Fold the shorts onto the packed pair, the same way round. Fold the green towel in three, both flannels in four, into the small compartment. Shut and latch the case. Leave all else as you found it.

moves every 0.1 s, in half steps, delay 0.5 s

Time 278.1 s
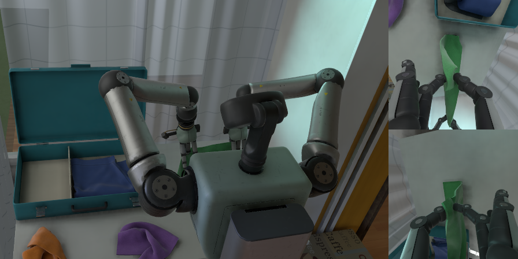C536 R573761582504597522527520406000t500488643i523587641m500506644r477578645e634657551 L523760569508597523473480594000t500509645i523417643m500492647r477422645e461660512

R510534460 L510534460496502498500e502518510
R510534460496500500500e505530513 L510536460
R510534460e510544516 L510536460496500498500
R510534460496500498500e504542515 L512536461
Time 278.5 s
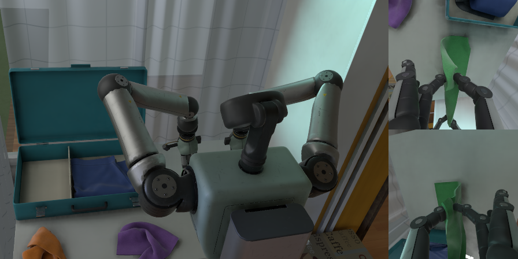C536 R575768574505598520527518405000t500488643i523587641m500506644r477578645e634660552 L525768560509597521473482595000t500509645i523417643m500492647r477422645e460664514

R511534463496500498500e495528511 L511532463496500500500
R509534462494500499500 L509534462494500499500
R510534460492500498500 L510536460493500497500
R510534460492500498500 L510534460493502497500
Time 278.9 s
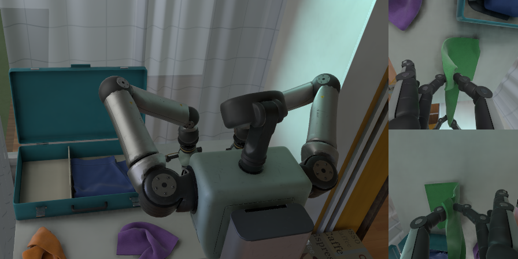C536 R577776566506598517526515405000t500488643i523587641m500506644r477578645e634664554 L527776552510598519473485595000t500509645i523417643m500492647r477422645e460667516

R510534460492500498500 L509534462492502498500
R509534462490500498500m500468478 L509534462490500498500
R509528467493500497500 L509530467492500498500
R507524472495502497500e497530507 L507524472494500499500
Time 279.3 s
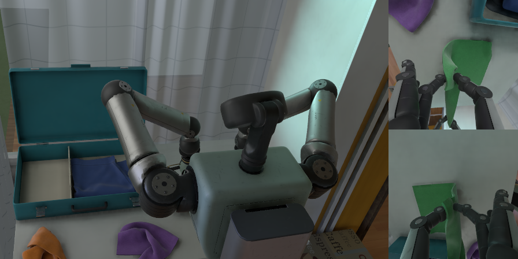C536 R579783559507599514527512404000t500488643i523587641m500506644r477578645e635671557 L529783546510598515473488596000t500509645i523417643m500492647r477422645e462672518

R505520476496502500500e506534505 L505520476495500497500
R504514482496500500500e507530503 L505516480
R504510487e505520503 L502510486498500499500
R503508488498500499500e499512502 L502506490
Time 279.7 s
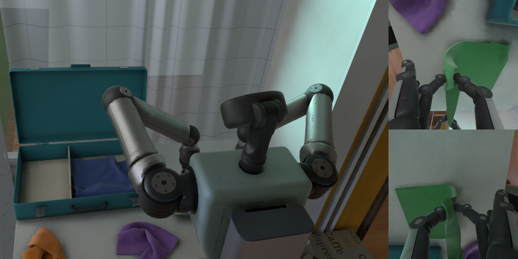C536 R582792550509599507527505404000t500488643i523587641m500506644r477578645e634677559 L532792537512599508473495596000t500509645i523417643m500492647r477422645e462678520

R502504492e497508501 L502504492498500499500
R500502491498500499500 L501504494
R501502494 L500502496
R500502496 L500502496
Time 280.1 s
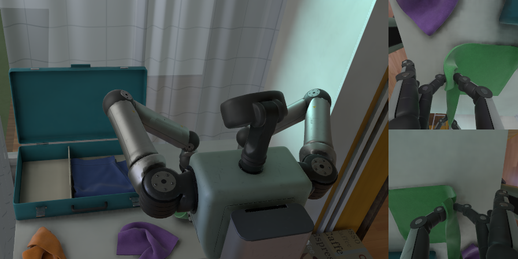C536 R583796546510599504526501404000t500488643i523587641m500506644r477578645e634683560 L533796532513599505474499596000t500509645i523417643m500492647r477422645e462682521

L500500496
hold
hold
hold
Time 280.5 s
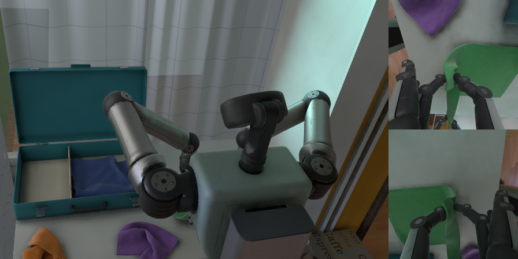C536 R583797545510599503526500404000t500488643i523587641m500506644r477578645e634685560 L533797531514599504474500596000t500509645i523417643m500492647r477422645e462684522

hold
hold
R501498498 L500498500
hold
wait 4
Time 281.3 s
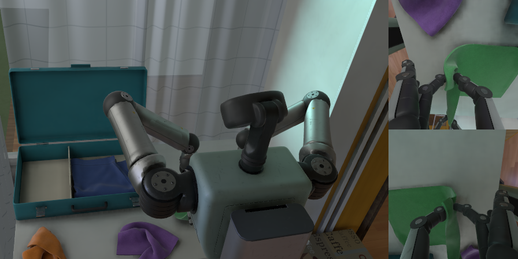C536 R583798545510599503526500404000t500488643i523587641m500506644r477578645e634685560 L533798531514599504474500596000t500509645i523417643m500492647r477422645e462684522

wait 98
R498500499 L500500500498500499500
R499500502498500499500 L499500502
R498500504 L496500503498500499500
R497500505498500499500 L496500505497502501500
R495500506496500498500 L497500507496502500500
R494502508495502497500 L496502509495500497500
R493504514492502498500 L493504514493500497500
